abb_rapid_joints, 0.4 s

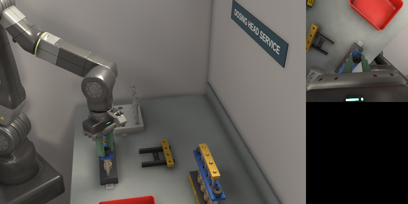R joints 55 14 98 0 68 -151, 221 -338 126, 0 0 -100, -99 -11 0, 24. Torso joints 383. Camera -255 -1082 809, 58 64 -51, 73 -68 -2
MoveAbsJ [54.6,13.8,98.5,0.2,67.6,-151.1], vmax, fine, tool0;
g_MoveTo 24.4;
Set_torso [382.8];

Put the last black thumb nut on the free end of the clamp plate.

MoveAbsJ [54.6,13.9,98.5,0.0,67.5,-96.4], vmax, fine, tool0;
g_MoveTo 0.4;
